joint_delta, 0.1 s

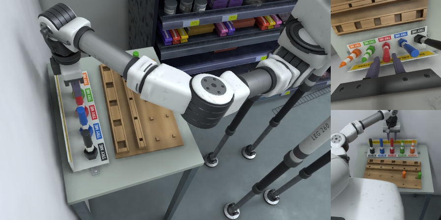R joints -25 103 90 75 77 94 127, 829 -132 152, -1 0 -100, -5 100 0, 34. Torso joints 635. Base. Camera 787 392 776, -25 -52 -82, -95 28 11

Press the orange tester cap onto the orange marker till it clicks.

R494533472524472528473500 B500500500
